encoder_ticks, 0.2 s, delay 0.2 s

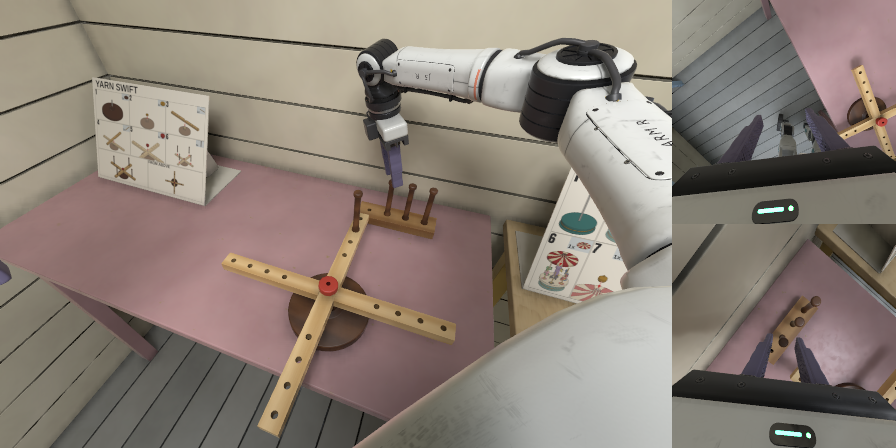R joints 97 41 -107 55 -91 91 -57, 568 -446 972, -8 -24 -97, -94 33 0, 42. L joints 111 45 -88 97 108 -105 72, 450 220 1140, 0 0 -100, 29 -96 0, 80. Torso joints 407. Base. Head -30 45. Camera 141 -40 1378, 61 -35 -71, -50 -87 0
3151,2516,831,2679,1011,3082,1398,42,3312,2555,1048,3149,3272,855,2867,80,407,0,0,2048,1709,2560

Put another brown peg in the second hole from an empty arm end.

3126,2518,829,2676,1006,3055,1400,42,3312,2554,1048,3149,3272,855,2867,80,407,0,0,2048,1711,2560
